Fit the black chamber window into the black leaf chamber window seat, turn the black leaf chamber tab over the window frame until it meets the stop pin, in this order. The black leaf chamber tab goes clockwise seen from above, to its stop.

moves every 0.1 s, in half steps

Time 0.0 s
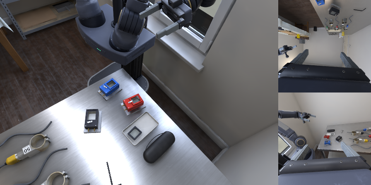C557 R399583415579532448442513419110e396544506 L513585373415529457544494410110e523548463

hold
L500510492492502494500
L498524478482506482500
L494538464472512472500
R500498502 L494546458464516464500
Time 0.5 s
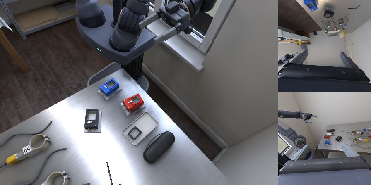C557 R398583415579532448442513419110e396544506 L512590367416534457536475410110e526547460

L494548456460518460500
L494550456458520458500
L494550456458522458500
L496548456460522458500
L496546456462524458500
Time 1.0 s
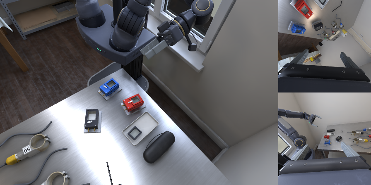C557 R398583415579532448442513419110e396544506 L510602357422546457507439421110e531547451

L496548456462526458500
L496548458464526458500
L496548458464528458500
L496548458464530460500
L496548456466530460500
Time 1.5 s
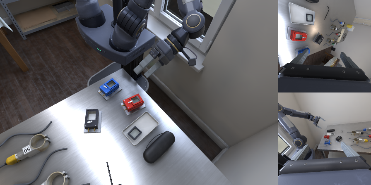C557 R398583415579532448442513419110e396544507 L509615345431559458464422449110e533546438

L496548458466532458500
L496550458468534458500
L496552458468536458500
L496552458470536460490
L496550460472538460500
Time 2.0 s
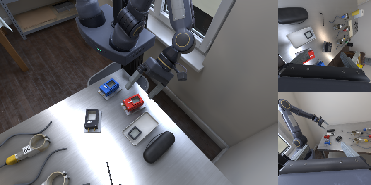C557 R398583415579532448442513420110e396544507 L507629333442571459425435492110e527544422

L498550462472538460480
L498552462474540460500
L498552462476540460489
L496552464476542460500
L498554466476544460490
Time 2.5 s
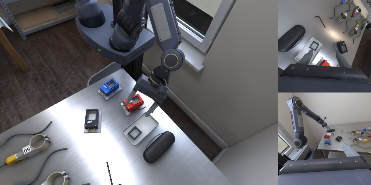C557 R398583414579532448442513420110e396544507 L506643322455580461412468535073e507546401

L500552468480544462500
L500552466482544462490
L498556468484540466500
L498556470488532474490
L498552476492520484500
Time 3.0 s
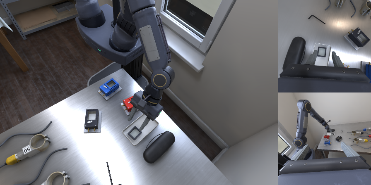C557 R398583414579532448442513420110e396544507 L505658314465586463425498566050e499553387

L496546480
L496536486
L498522492
L500512496
hold
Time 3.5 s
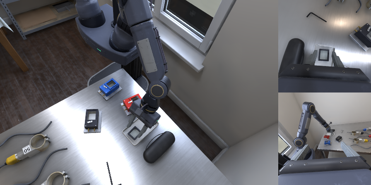C557 R398583414579532448442513419110e396544507 L505665310466586463426500567050e497558379

L502502500
hold
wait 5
L500496504
hold
hold
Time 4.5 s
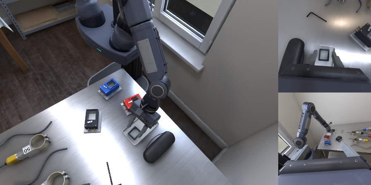C557 R398583414579532448442513419110e396544507 L505665311466586463426500567050e497558379

L500500504
L500508502
L500518502
L500524500
L498524502
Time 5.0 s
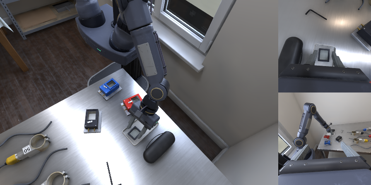C557 R398583414579532448442513419110e396544507 L505670310466587463426500567050e497560377

L500516502e490512486
L500508502e490508492
L500502502e496504496
hold
hold
L500498502500500498486
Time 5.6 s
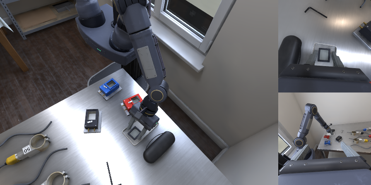C557 R398583414579532448442513419110e396544507 L505672311466586463426500567050e496562375

hold
hold
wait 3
L500498502500500500493
L500498502500500500504
hold
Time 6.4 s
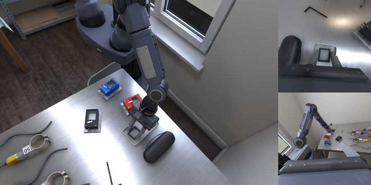C557 R398583414579532448442513419110e396544507 L505672311467587463426500567041e496562375

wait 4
L500488502
L500476502500498500500
L502458502502490500500
L500444502504482500500
L492426504504472498500
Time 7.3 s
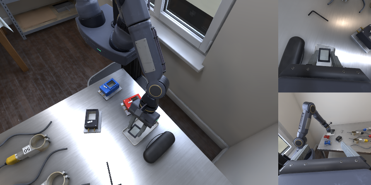C557 R398583414579532448442513419110e396544507 L505664311469587462422499562041e495557381

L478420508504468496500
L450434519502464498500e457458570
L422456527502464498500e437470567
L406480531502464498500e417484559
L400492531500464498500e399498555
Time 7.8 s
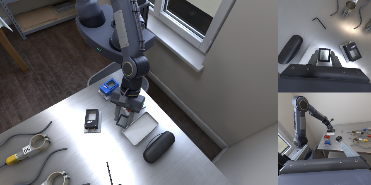C557 R398583415579532448442513419110e396544507 L491650315484589457407500535041e483548398

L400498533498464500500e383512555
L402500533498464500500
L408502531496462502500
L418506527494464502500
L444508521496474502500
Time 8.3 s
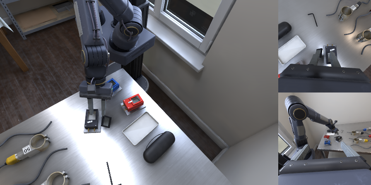C557 R398583415579532448442513419110e396544507 L466651323499587452400500503035e452555414

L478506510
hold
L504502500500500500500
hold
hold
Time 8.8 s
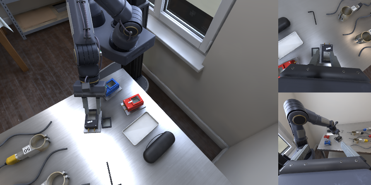C557 R398583415579532448442513419110e396544507 L463652324501587451400500498035e447558416

L510500500506510492500
L520500500512522482500
L526500498516532474500
L526500498520538472500
L526502500522542470500
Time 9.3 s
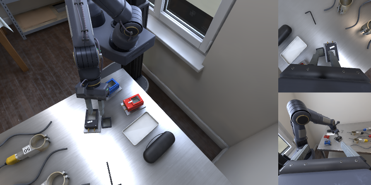C557 R398583415579532448442513419110e396544507 L468652323507591460403516519035e447559412

L526502500524544472500
L524504502526544474500
L524504500526542474504e500514468
L524508500526542476500e498516468
L522510500528544478507
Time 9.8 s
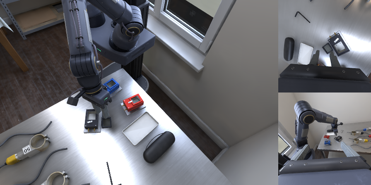C557 R398583415579532448442513419110e396544507 L474654323517596476424528559035e448561405

L520514502530544480500
L518514502528544482511
L516516504530544484500
L514516504532544484503
L512518504532544486500e500524464
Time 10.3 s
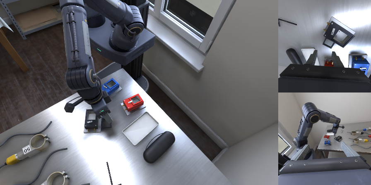C557 R398583415579532448442513419110e396544507 L478658323527596493458518589049e451564395

L510520504532542488504
L508520504526534492500
L508520504520524494503
L506520504512514498500
L502520502
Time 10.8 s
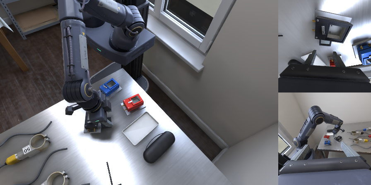C557 R398583415579532448442513419110e396544507 L480663324534594505485500599056e451569388

L500518502
L500516502498500500500
L502510500
L502504500
hold
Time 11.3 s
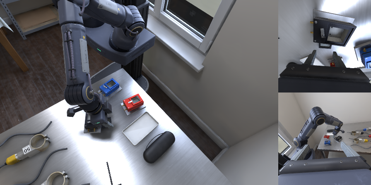C557 R398583415579532448442513419110e396544507 L480667324534594505485500599056e450571387

L500500502
hold
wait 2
L502508502
L502520502
L502526502
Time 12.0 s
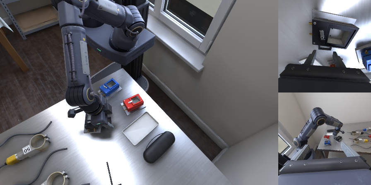C557 R398583415579532448442513419110e396544507 L480670324534594505485500599056e450572386

L500524502
L500516502
L502510502
hold
hold
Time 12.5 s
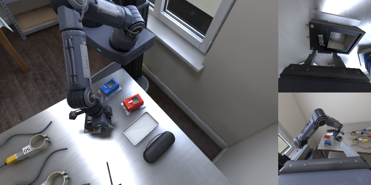C557 R398583415579532448442513419110e396544507 L480673324534594505485500599056e450574385

hold
L500498502500500500487
hold
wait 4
L502498500500500500495
hold
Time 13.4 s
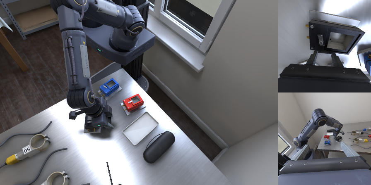C557 R398583415579532448442513419110e396544507 L480673324534594505485500599047e450574385

hold
hold
L500490502
L502478502e498494508
L504458502500502500500e502484516
L504442502500504500500
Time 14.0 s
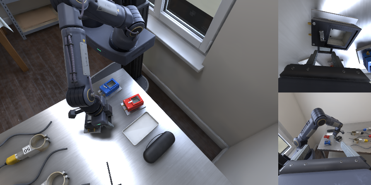C557 R398583415579532448442513419110e396544507 L480671324534594505485500599047e450572386

L496430504500506500500
L486430504500506500500
L462450506500506500500
L442470511500506500500
L440490513500506498500e472508522
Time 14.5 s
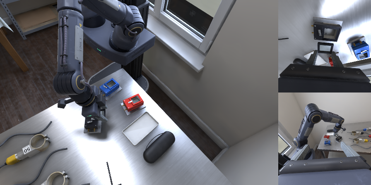C557 R398583415579532448442513419110e396544507 L473655325534594503491500600047e451565394

L450502509500506500500e474512514
L468508506
L482510504
L494508502
L498504502
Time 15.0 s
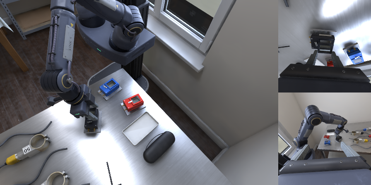C557 R398583415579532448442513419110e396544507 L465657326534594502494500600047e447567395

hold
L500500502
hold
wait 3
L502502502
L504506502500500498500
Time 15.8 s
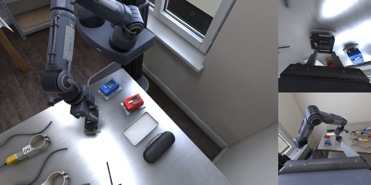C557 R398583415579532448442513419110e396544507 L465658327534594502494500600047e447568395

L502510502
L502512502
L502508502
L502504500
hold
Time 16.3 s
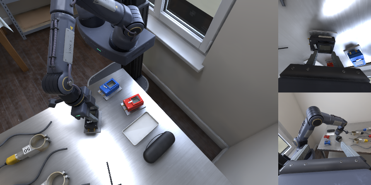C557 R398583415579532448442513419110e396544507 L465660327535594502494500600047e446569395

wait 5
L502500502
hold
hold
hold
hold
L500500502500500502500
hold
L502502502
L502502502
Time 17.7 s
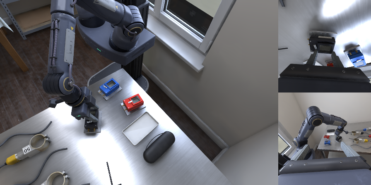C557 R398583415579532448442513419110e396544507 L465661327534594502494500600047e446569394

L502504502
hold
L502502500
hold
L502502500500500500510
L502502502500500500508
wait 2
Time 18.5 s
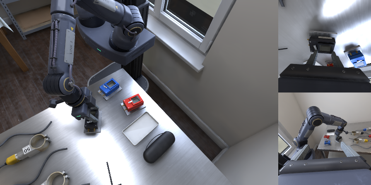C557 R398583415579532448442513419110e396544507 L465661327534594502494500600050e446569394

hold
hold
hold
L502500500
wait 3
L502494502
L502488502
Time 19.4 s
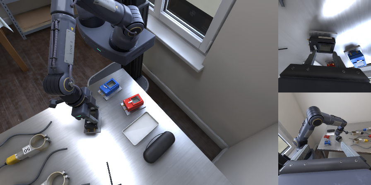C557 R398583415579532448442513419110e396544507 L465661327534594502494500600055e446569394

L500482500500508502500
L498482498502518504500
L496486494502526508500
L494492490502530508500
L494496486502534508500e516488496
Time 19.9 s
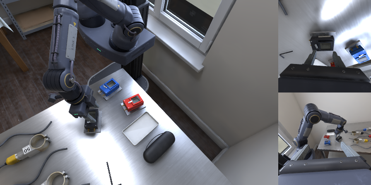C557 R398583415579532448442513419110e396544507 L464658325530595498510499599055e451565395

L492500486502534508500
L492502486502534508500
L492502488500534506500
L494506490500534506500
L496510494500532506500
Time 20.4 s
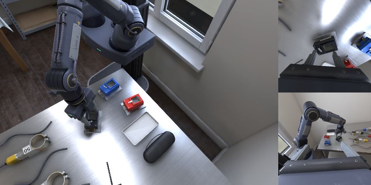C557 R398583415579532448442513419110e396544507 L462659322523597491540499592055e455562394

L498510498500526504500
L500506500498520504500
hold
L502500500500504500500
hold
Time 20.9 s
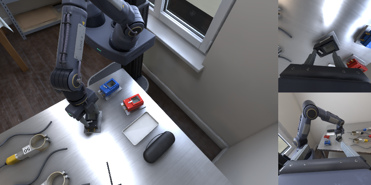C557 R398583415579532448442513419110e396544507 L462660321519597488553500585055e459560393

L500500502500500500500
hold
hold
L504496504500510500500
L506496508500522500500
